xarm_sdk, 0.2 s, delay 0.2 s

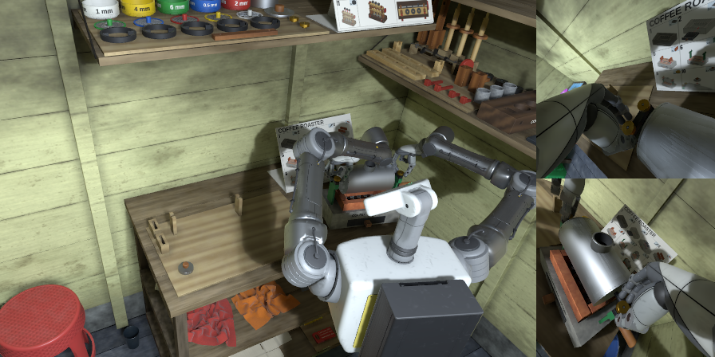R 716 -314 229, 0 0 -100, 81 59 0, 28, tips 15 29 135, 26 73 136, 7 73 135, -11 44 71. L 684 -35 228, 0 -1 -100, -36 -93 1, 28, tips 15 -28 134, 25 -73 136, 7 -73 135, -11 -43 71. Base. Camera -679 480 1202, 81 -14 -58, -12 -99 7
right.set_servo_cartesian([716.5, -313.9, 229.3, 179.9, 0.1, 126.4])
right.set_gripper_position(231)
right.move_thumb(14.9, 28.5, 134.5)
right.move_index(25.9, 72.8, 135.6)
right.move_middle(7.2, 73.0, 134.9)
right.move_ring(-10.8, 43.6, 71.2)
left.set_servo_cartesian([684.0, -35.4, 227.6, 179.7, -0.1, -21.3])
left.set_gripper_position(233)
left.move_thumb(14.9, -28.5, 134.3)
left.move_index(25.5, -72.9, 135.7)
left.move_middle(7.1, -73.3, 135.4)
left.move_ring(-10.8, -43.3, 70.7)
base.move(0.0, 0.0, 0.0)

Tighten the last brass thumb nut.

right.set_servo_cartesian([717.5, -314.5, 227.7, 179.9, 0.1, 126.3])
right.set_gripper_position(232)
right.move_thumb(15.2, 28.2, 133.7)
right.move_index(24.9, 72.8, 135.6)
right.move_middle(7.2, 73.1, 135.0)
right.move_ring(-10.8, 43.4, 70.9)
left.set_servo_cartesian([684.0, -35.0, 227.5, 179.7, -0.1, -21.3])
left.set_gripper_position(230)
left.move_thumb(15.0, -28.0, 134.3)
left.move_index(25.5, -73.0, 135.7)
left.move_middle(7.2, -73.3, 135.4)
left.move_ring(-10.9, -43.2, 70.7)
base.move(0.0, -0.1, 0.0)
